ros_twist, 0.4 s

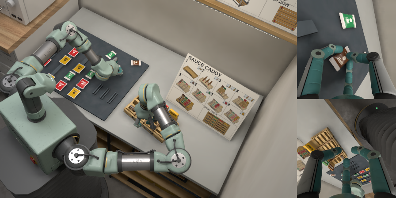R 394 -211 263, 0 5 -100, -59 81 4, 29, tips 0 -23 146, 20 11 147, -19 11 147. L 629 237 29, 66 33 -68, 61 31 73, 22, tips 0 8 138, 24 -5 144, -25 -4 144. Base. Camera -181 -671 1575, 43 34 -84, 71 -70 9

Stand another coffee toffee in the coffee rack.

right_twist: {linear: {x: 0.076, y: 0.193, z: -0.031}, angular: {x: 0.29, y: -0.25, z: 1.68}}
right_gripper: {position: 0.029}
right_thumb: {thumb_x: 0.000, thumb_y: 0.000, thumb_z: 0.000}
right_index: {index_x: 0.000, index_y: 0.000, index_z: 0.000}
right_middle: {middle_x: 0.000, middle_y: 0.000, middle_z: 0.000}
left_twist: {linear: {x: 0.001, y: 0.000, z: 0.012}, angular: {x: 0.00, y: 0.00, z: 0.00}}
left_gripper: {position: 0.037}
left_thumb: {thumb_x: 0.000, thumb_y: 0.050, thumb_z: 0.024}
left_index: {index_x: 0.060, index_y: -0.037, index_z: 0.041}
left_middle: {middle_x: -0.059, middle_y: -0.038, middle_z: 0.040}
cmd_vel: {linear: {x: 0.000, y: 0.000}, angular: {z: 0.000}}
